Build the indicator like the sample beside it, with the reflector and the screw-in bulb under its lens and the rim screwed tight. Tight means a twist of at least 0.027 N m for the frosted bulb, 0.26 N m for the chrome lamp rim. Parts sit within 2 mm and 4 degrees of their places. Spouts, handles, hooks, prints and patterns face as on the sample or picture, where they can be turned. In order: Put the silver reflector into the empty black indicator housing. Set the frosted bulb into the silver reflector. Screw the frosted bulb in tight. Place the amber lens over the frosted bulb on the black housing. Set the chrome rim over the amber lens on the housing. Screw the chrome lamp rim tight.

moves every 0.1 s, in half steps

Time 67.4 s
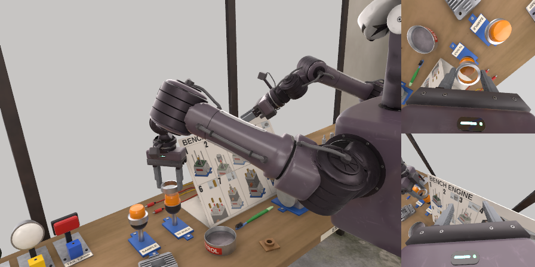C519 R528583517422558526531500595069e648568520 L468618469500600500405500531057e487537397

hold
hold
L504498499
hold
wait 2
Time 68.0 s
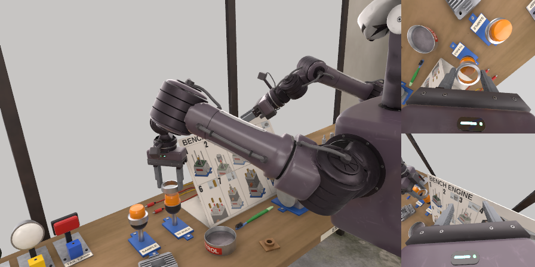C519 R528583517422558525531500595069e648568520 L468618469500600500405500531057e487537397

L504512495
L504526493e497508503
L504534495e496512505
L501534498e496516507
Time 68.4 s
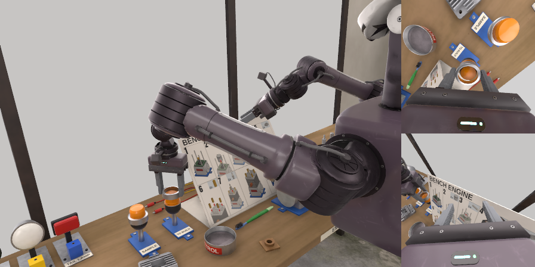C519 R527583517422558525531500595069e648568520 L468624468500600500405500531057e487538397

L501528498
L503520499
L503516497
L503512499
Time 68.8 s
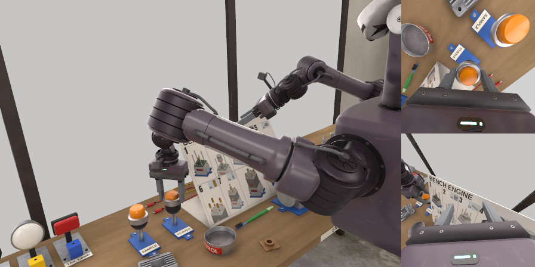C519 R527583517422558525531500595069e648568520 L468629468500600500405500531057e486541397

L501512498
L501512498
hold
hold
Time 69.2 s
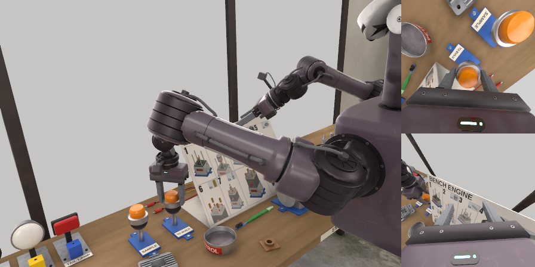C519 R528583517422558525531500595069e648568520 L468631469500600500405500531058e485542398

L503500497
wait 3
L503502497
hold
hold
L501502496500540500500
L501502498500578500500
L501502498500592500500
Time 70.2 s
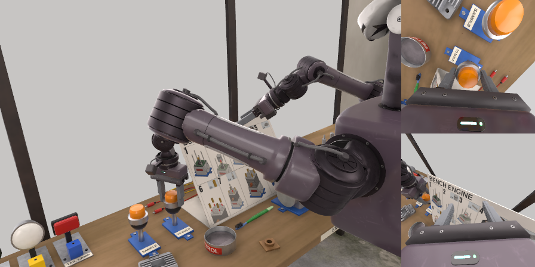C519 R528583517422558525531500595069e648568520 L468631469500600500413500550057e486541398

L501502498500594500500
L503502499500596500500e505498510
L503502499500596500500e501506509
L503502499500596500500
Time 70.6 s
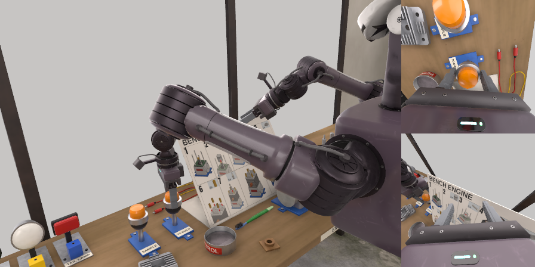C519 R527584517422558525531500595069e647569520 L468631469500600500475500597057e487539399

L503502499500596500500e500506508
L503502499500594500500
L505502497500594500500e500506506
L505502497500596500500
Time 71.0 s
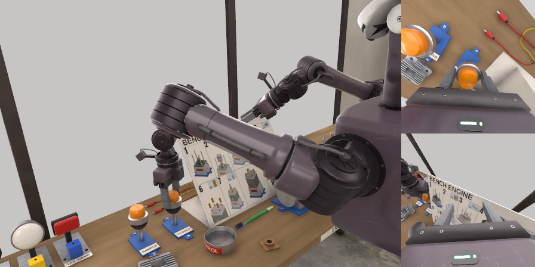C519 R528584517422558525531500595069e648568520 L468631469500600500545500589057e487539399

L505502497500596500500e500506506
L505502497500596500500
L505502497500588500510e500508508
L505502497500554500500
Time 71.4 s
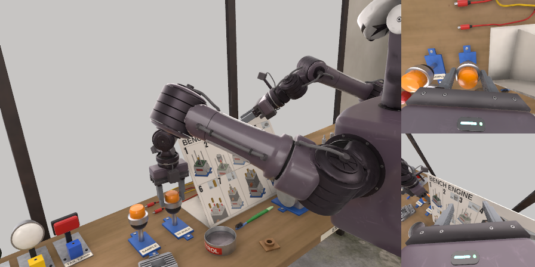C519 R528583517422558525531500595069e648568520 L468631470500600500592500540057e487539399

L504502495500520500500
hold
hold
hold
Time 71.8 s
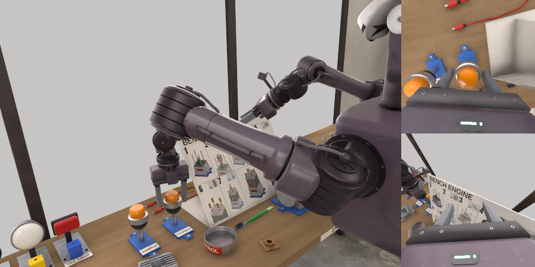C519 R528583517422558525531500595069e648568520 L468632469500600500595500532067e486540399

L502498501500492500500
L501498498500454500500
L501496498500414500500
L501496498500396500500
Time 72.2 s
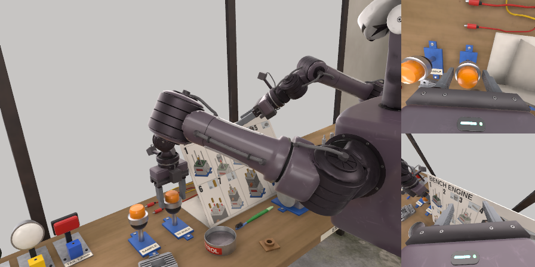C519 R528583517422558525531500595069e647568520 L468632469500600500572500569067e485542399

L501498496500392500500
L501500496500392500500e495516503
L501500496500392500500e502502507
L501498496500392500500
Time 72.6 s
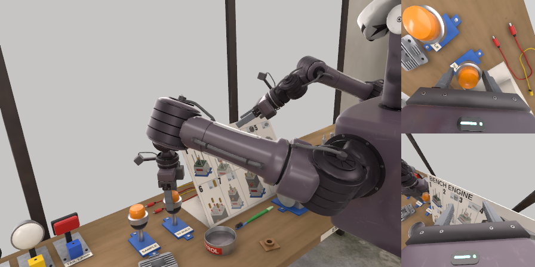C519 R527584517422558525531500595069e648568520 L468632469500600500498500600067e484545398

L503498497500392500500e502500507
R501498498 L501500496500392500500
L503498499500392500500e504498508
L503500497500392500500
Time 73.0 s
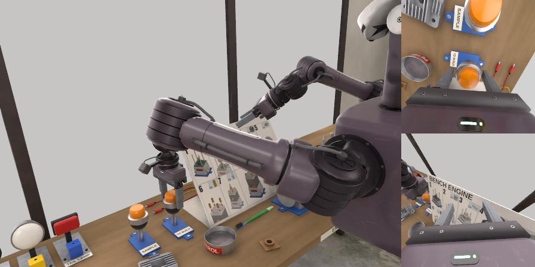C519 R527584517422558525531500595069e647569520 L468632469500600500432500573067e484545398

L503496499500392500500e502500507
L503498497500392500500
L504498499500392500500e503498509
L503500499500392500500
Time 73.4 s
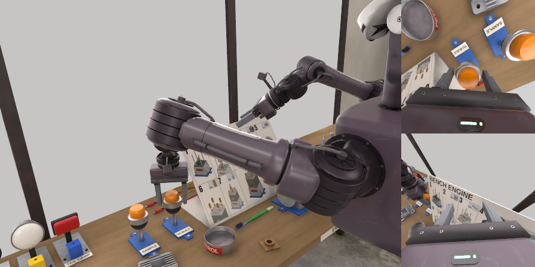C519 R527583517422558525531500595069e647568520 L469632469500600500401500489067e484545397

L502498501500400500500e505496510
L501500496500436500500
L501496498500478500500
hold
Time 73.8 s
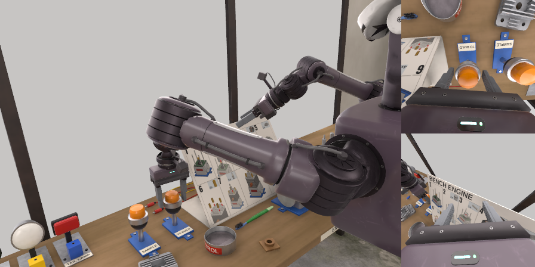C519 R527584517422558525531500595069e647569520 L468632469500600500412500452067e484544398

L503498499500502500484
hold
hold
hold
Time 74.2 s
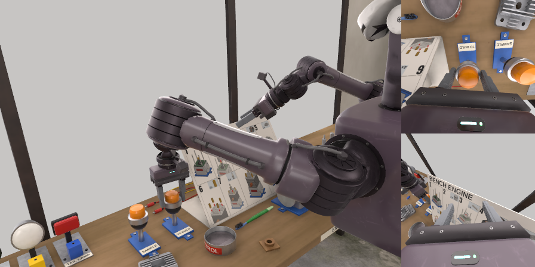C519 R527584517422558525531500595069e647569520 L468632469500600500412500453058e484544398

hold
hold
L503500499500506500493
L503500499500540500500
L503500499500578500500e510484509
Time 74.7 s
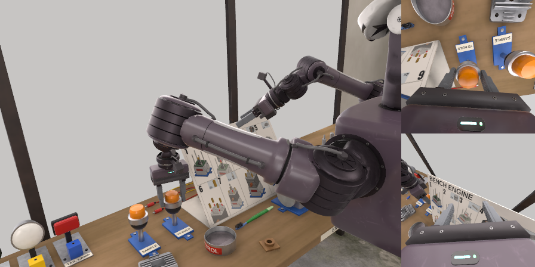C519 R527583517422558525531500595069e647568520 L468632469500600500404500473058e484544398

L503500499500594500500
L503500499500596500500
L503500499500596500500
L503500499500596500500
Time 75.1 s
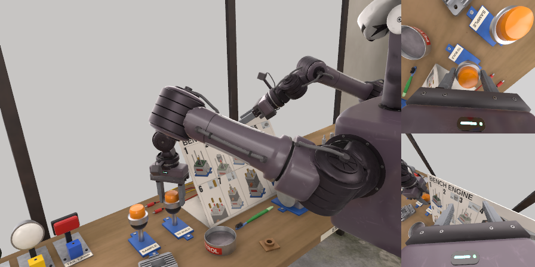C519 R527584517422558525531500595069e647569520 L468632469500600500410500544058e486540399

L503500499500596500500
L505500497500596500500e500504506
L505500497500596500500
L505500497501596498500e498508506
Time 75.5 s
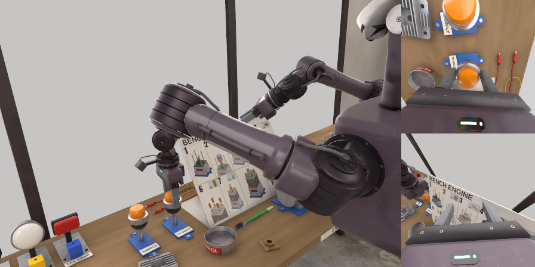C519 R527584517422558525531500595069e647568520 L468632469500600500463500593058e487539399

L505500497500596500500
L505500497500596500500e498508506
L506500495500598500500
L506500495500596500500e500508508
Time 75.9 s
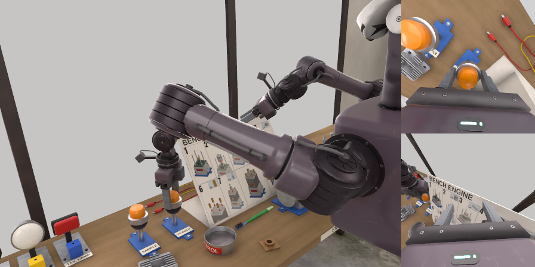C519 R527584517422558525531500595069e648568520 L468632469499600500535500594058e487539399

L506500495500596500500
L506500495498596499500e500508508
L506500495498596499500
L504500495499588497510e500506506
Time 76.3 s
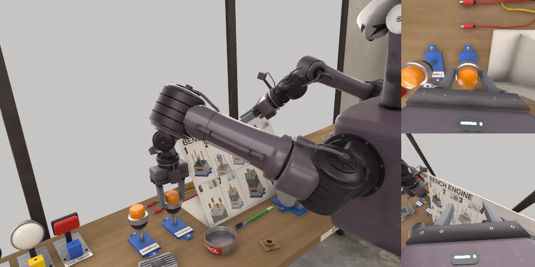C519 R527583517422558525531500595069e648568520 L468632469500600501584500554058e487539399

L504498495498556499509
L504498495500520500500
hold
L501498496
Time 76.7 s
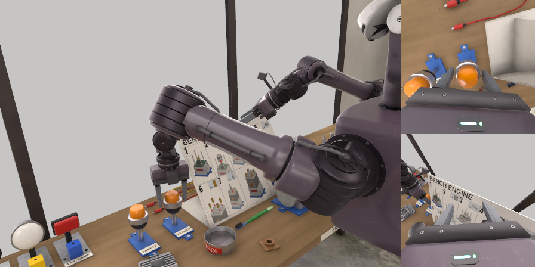C519 R527583517422558525531500595069e647568520 L469632469500600501595500531067e486539398

hold
hold
hold
hold
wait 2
